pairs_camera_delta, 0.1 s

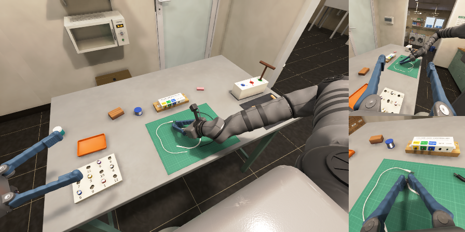R 11 45 776, -61 -3 80, 68 -54 50, 8. L -267 95 387, 74 -45 50, 67 57 -47, 124. Camera 623, 0 -67 -74

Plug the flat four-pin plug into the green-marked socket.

R: position x=+5 y=-4 z=+11 rotation rx=+0.0 ry=+6.2 rz=+6.5 grip=+1 | L: position x=+0 y=+0 z=+1
